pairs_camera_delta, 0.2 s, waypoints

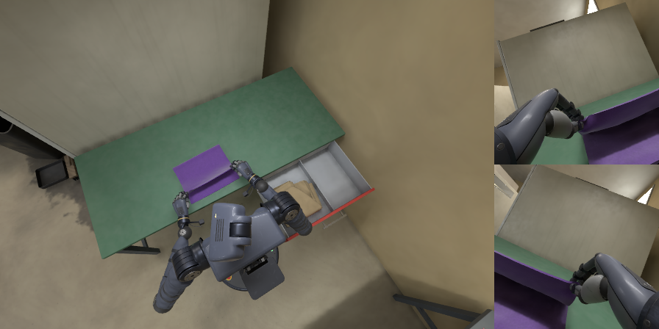R -87 17 1359, -64 -16 75, -34 -81 -47, 0, tips 16 43 123, 21 55 126, 4 53 124, -13 49 122, -27 51 109. L -346 172 1292, 0 -50 87, 35 81 47, 0, tips 13 -39 125, 21 -53 126, 5 -53 127, -12 -47 122, -28 -49 109. Base. Camera 2183, 1 -38 -92

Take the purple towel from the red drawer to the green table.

R: position x=+5 y=+13 z=+10 rotation rx=-0.8 ry=+0.5 rz=-0.2 thumb thumb_x=+2 thumb_y=+18 thumb_z=-8 index index_x=-1 index_y=-12 index_z=-5 middle middle_x=+1 middle_y=-4 middle_z=-2 ring ring_x=+0 ring_y=+1 ring_z=+0 little little_x=+0 little_y=+0 little_z=+0 | L: position x=+5 y=+13 z=+10 rotation rx=-0.7 ry=+0.4 rz=-0.2 thumb thumb_x=+4 thumb_y=-26 thumb_z=-11 index index_x=-2 index_y=+17 index_z=-7 middle middle_x=+0 middle_y=+9 middle_z=-4 ring ring_x=+0 ring_y=-1 ring_z=+0 little little_x=+0 little_y=+0 little_z=+0 | base forward=+0 left=+0 turn_left=+0.0
